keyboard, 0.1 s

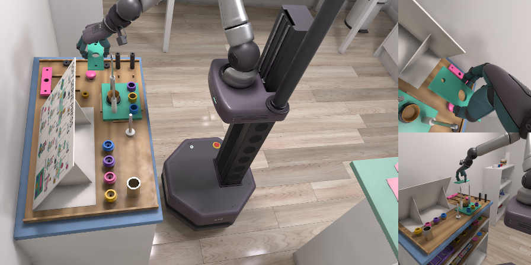R -221 876 949, -4 99 14, -98 -1 -19, 48, tips 15 14 124, 24 77 125, 6 77 126, -10 42 56, -22 42 51. Base. Camera 1116, 14 79 59, 98 -17 0

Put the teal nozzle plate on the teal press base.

> d16 r2 s7 x14
